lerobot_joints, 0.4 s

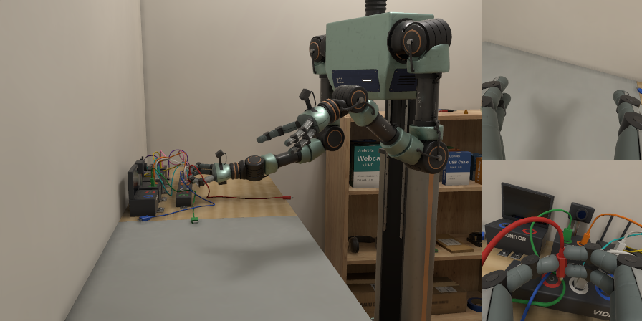R joints -9 1 87 72 18 5, 580 -315 889, 95 -30 -9, -26 -92 28, 4, tips 0 -11 128, 12 10 130, -12 10 130. L joints -9 -1 137 0 -62 89, 532 236 1071, 91 0 -41, 0 -100 0, 126, tips 0 75 145, 12 -74 147, -12 -74 147. Torso joints 772. Base. Camera 1088 1255 1228, -41 -90 -17, -91 41 -1
{"right_j1.pos": -8.5, "right_j2.pos": 1.3, "right_j3.pos": 87.3, "right_j4.pos": 72.1, "right_j5.pos": 18.2, "right_j6.pos": 5.1, "right_grip.pos": 3, "right_thumb_x.pos": 0.0, "right_thumb_y.pos": -11.4, "right_thumb_z.pos": 128.3, "right_index_x.pos": 11.5, "right_index_y.pos": 9.7, "right_index_z.pos": 129.6, "right_middle_x.pos": -11.5, "right_middle_y.pos": 10.2, "right_middle_z.pos": 129.9, "left_j1.pos": -9.2, "left_j2.pos": -1.0, "left_j3.pos": 136.5, "left_j4.pos": -0.3, "left_j5.pos": -61.7, "left_j6.pos": 89.3, "left_grip.pos": 100, "left_thumb_x.pos": 0.0, "left_thumb_y.pos": 75.1, "left_thumb_z.pos": 145.5, "left_index_x.pos": 11.5, "left_index_y.pos": -74.1, "left_index_z.pos": 146.5, "left_middle_x.pos": -11.5, "left_middle_y.pos": -74.1, "left_middle_z.pos": 146.5, "t1.pos": 772.3, "forward.pos": 0.0, "left.pos": 0.0, "turn_left.pos": 0.0}

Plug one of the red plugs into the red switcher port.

{"right_j1.pos": -0.9, "right_j2.pos": -4.5, "right_j3.pos": 77.9, "right_j4.pos": 73.9, "right_j5.pos": 31.2, "right_j6.pos": 11.0, "right_grip.pos": 0, "right_thumb_x.pos": 0.0, "right_thumb_y.pos": 7.0, "right_thumb_z.pos": 114.5, "right_index_x.pos": 11.5, "right_index_y.pos": -5.8, "right_index_z.pos": 119.7, "right_middle_x.pos": -11.5, "right_middle_y.pos": -6.5, "right_middle_z.pos": 119.2, "left_j1.pos": -9.3, "left_j2.pos": -1.0, "left_j3.pos": 136.7, "left_j4.pos": -0.3, "left_j5.pos": -61.7, "left_j6.pos": 89.4, "left_grip.pos": 100, "left_thumb_x.pos": 0.0, "left_thumb_y.pos": 75.1, "left_thumb_z.pos": 145.4, "left_index_x.pos": 11.5, "left_index_y.pos": -74.1, "left_index_z.pos": 146.5, "left_middle_x.pos": -11.5, "left_middle_y.pos": -74.1, "left_middle_z.pos": 146.5, "t1.pos": 772.3, "forward.pos": 0.0, "left.pos": 0.0, "turn_left.pos": 0.0}
